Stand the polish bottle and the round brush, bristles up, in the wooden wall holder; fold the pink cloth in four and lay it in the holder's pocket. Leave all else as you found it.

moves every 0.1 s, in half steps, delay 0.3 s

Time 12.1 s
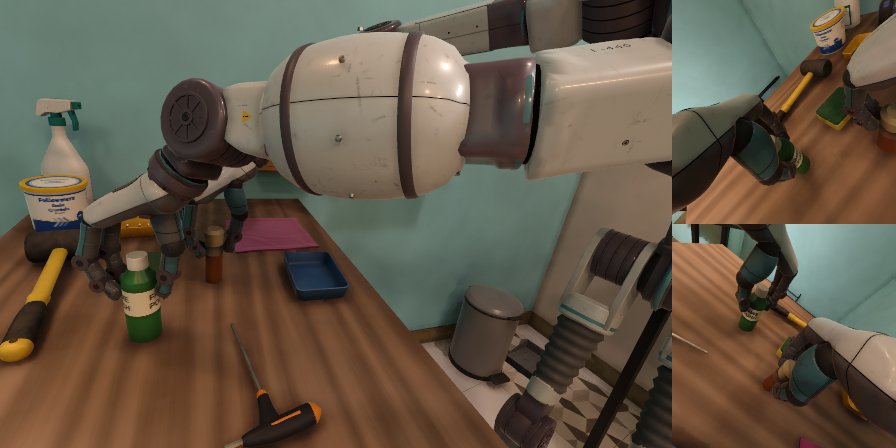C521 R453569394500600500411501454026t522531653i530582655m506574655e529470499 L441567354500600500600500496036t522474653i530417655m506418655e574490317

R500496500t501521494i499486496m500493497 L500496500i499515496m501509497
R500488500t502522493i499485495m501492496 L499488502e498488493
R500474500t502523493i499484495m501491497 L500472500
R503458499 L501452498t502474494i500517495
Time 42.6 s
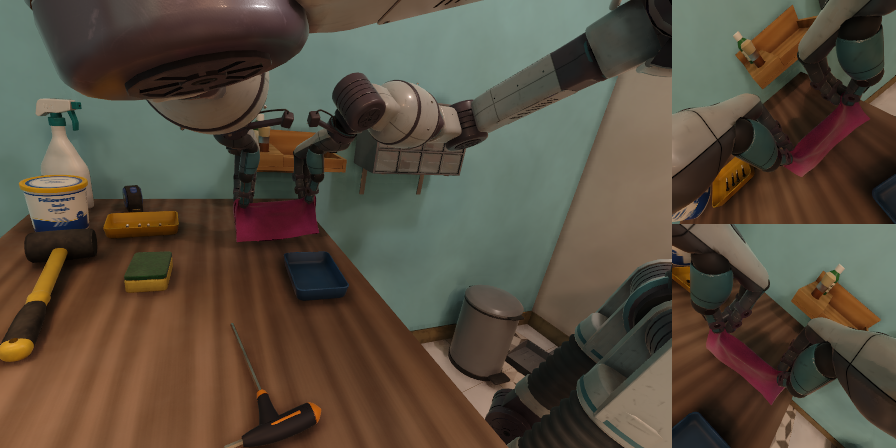C521 R492556447499600500442500581000t522551651i528571654m506567652e592511504 L458557434499600501517501401000t522455654i530436655m506438653e479485297

R500502500
hold
hold
hold
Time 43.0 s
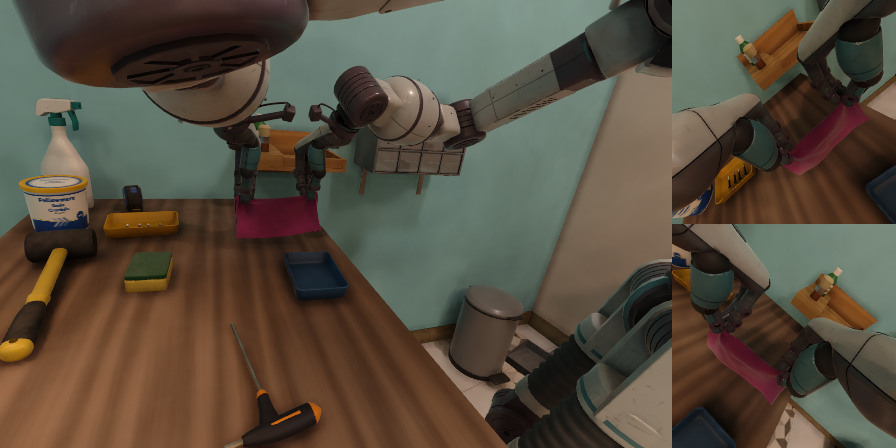C521 R492555446500600500442500581000t522551651i528571654m506567652e592511503 L458556433500600500516500401000t522455654i530436655m506438653e479485296

hold
hold
hold
hold
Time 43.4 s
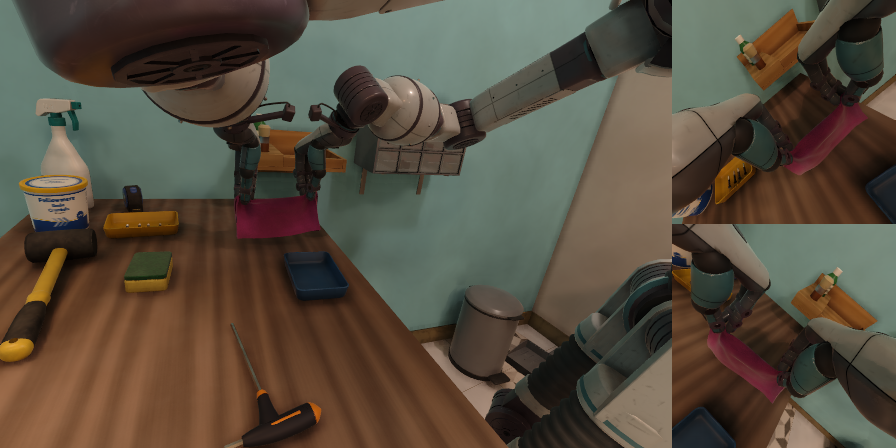C521 R492555446500600500442500581000t522551651i528571654m506567652e591511503 L458556433500600500516500401000t522455654i530436655m506438653e479485296

hold
hold
hold
hold
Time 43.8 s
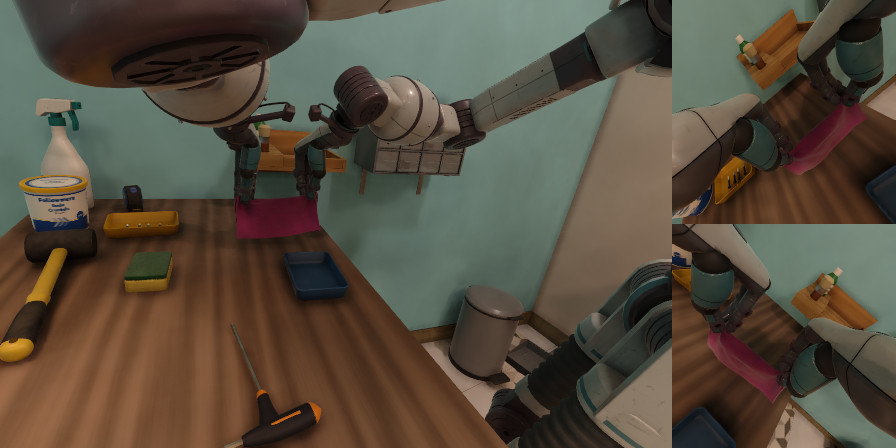C521 R492555446500600500442500581000t522551651i528571654m506567652e591511503 L458556433500600500516500401000t522455654i530436655m506438653e479485296

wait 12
R499506504 L499506502
R497514508 L497514508
R495526515 L494526517
R491536525 L491534526
R488544534 L486542535
R484548541e516502508 L483546543e496520547
